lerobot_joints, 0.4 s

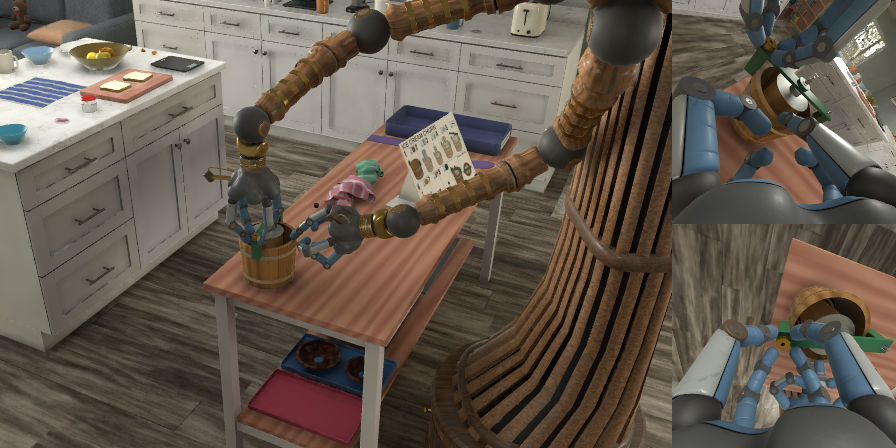R joints 9 72 -101 58 80 -71 -163, 780 16 828, 0 0 -100, -81 -58 0, 32, tips 0 -26 179, 25 0 178, 0 26 179, -25 0 179. L joints 77 -42 -57 92 52 -28 82, 683 -43 786, 92 -25 -31, 30 -8 95, 15, tips 0 0 178, 34 0 132, 0 -34 132, -34 0 132. Torso joints 416. Base. Camera 615 1502 1714, -2 -87 -50, -100 1 2
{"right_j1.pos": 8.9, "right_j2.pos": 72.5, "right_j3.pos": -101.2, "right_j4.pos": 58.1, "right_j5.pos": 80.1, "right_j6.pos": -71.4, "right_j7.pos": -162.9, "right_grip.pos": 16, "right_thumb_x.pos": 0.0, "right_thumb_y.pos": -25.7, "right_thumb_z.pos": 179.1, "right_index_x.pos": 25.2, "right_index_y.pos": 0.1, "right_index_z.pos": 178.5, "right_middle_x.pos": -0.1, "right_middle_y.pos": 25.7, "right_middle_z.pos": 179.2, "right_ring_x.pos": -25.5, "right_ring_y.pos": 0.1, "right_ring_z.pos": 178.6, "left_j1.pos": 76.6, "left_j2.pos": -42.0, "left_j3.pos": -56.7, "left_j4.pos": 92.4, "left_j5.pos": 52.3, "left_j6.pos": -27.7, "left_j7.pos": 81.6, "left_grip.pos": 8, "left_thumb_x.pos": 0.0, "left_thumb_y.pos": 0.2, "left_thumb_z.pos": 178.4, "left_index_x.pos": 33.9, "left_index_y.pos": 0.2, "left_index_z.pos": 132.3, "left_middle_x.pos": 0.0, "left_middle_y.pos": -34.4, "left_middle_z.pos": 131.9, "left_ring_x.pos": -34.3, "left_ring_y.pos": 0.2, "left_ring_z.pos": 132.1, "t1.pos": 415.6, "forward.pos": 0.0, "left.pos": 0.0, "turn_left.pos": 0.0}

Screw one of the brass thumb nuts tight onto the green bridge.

{"right_j1.pos": 9.0, "right_j2.pos": 72.4, "right_j3.pos": -101.1, "right_j4.pos": 58.2, "right_j5.pos": 80.0, "right_j6.pos": -71.5, "right_j7.pos": -161.8, "right_grip.pos": 11, "right_thumb_x.pos": 0.0, "right_thumb_y.pos": -22.2, "right_thumb_z.pos": 178.1, "right_index_x.pos": 24.0, "right_index_y.pos": 0.1, "right_index_z.pos": 177.5, "right_middle_x.pos": 0.0, "right_middle_y.pos": 23.3, "right_middle_z.pos": 178.1, "right_ring_x.pos": -23.3, "right_ring_y.pos": 0.0, "right_ring_z.pos": 177.6, "left_j1.pos": 76.7, "left_j2.pos": -42.0, "left_j3.pos": -56.7, "left_j4.pos": 92.4, "left_j5.pos": 52.2, "left_j6.pos": -27.7, "left_j7.pos": 81.6, "left_grip.pos": 0, "left_thumb_x.pos": 0.0, "left_thumb_y.pos": -5.3, "left_thumb_z.pos": 176.4, "left_index_x.pos": 33.6, "left_index_y.pos": 0.3, "left_index_z.pos": 132.9, "left_middle_x.pos": 0.1, "left_middle_y.pos": -34.5, "left_middle_z.pos": 131.8, "left_ring_x.pos": -34.4, "left_ring_y.pos": 0.2, "left_ring_z.pos": 132.0, "t1.pos": 415.5, "forward.pos": 0.0, "left.pos": 0.2, "turn_left.pos": 0.0}
